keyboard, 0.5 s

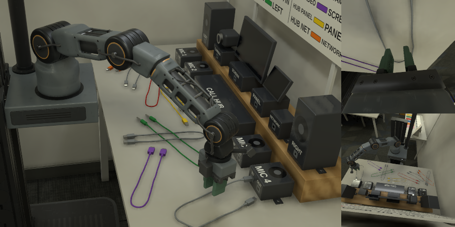R 153 809 969, 0 100 0, 56 0 -83, 27. Base. Camera 889, 2 51 86, 100 -4 0

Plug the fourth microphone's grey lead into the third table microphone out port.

B 102 0 0.1
